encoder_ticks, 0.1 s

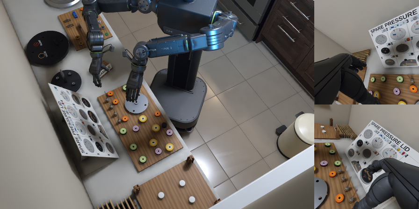R joints 21 75 -17 123 69 -62 48, 479 -296 216, 2 33 -94, 100 -6 0, 81, tips 13 -11 103, 20 89 104, 5 90 105, -9 34 56, -18 33 50. L joints 124 -2 -113 77 93 -67 79, 560 -98 340, 0 0 -100, -100 0 0, 81, tips 13 10 103, 18 -89 104, 3 -90 105, -11 -90 102, -24 -88 86. Torso joints 736. Base. Camera 1185 221 1515, -45 -14 -88, -34 94 2
2291,2904,1856,3442,2831,1341,2596,81,13,-11,103,20,89,104,5,90,105,-9,34,56,-18,33,50,3464,2029,761,2928,3101,1285,2947,81,13,10,103,18,-89,104,3,-90,105,-11,-90,102,-24,-88,86,736,0,0,2048

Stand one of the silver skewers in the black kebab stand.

2430,2905,1671,3437,2774,1370,2667,81,13,-10,103,20,89,104,5,90,105,-9,34,56,-18,32,51,3464,2030,761,2928,3101,1286,2947,81,13,10,103,18,-89,104,3,-90,105,-11,-90,102,-24,-88,86,736,0,0,2048
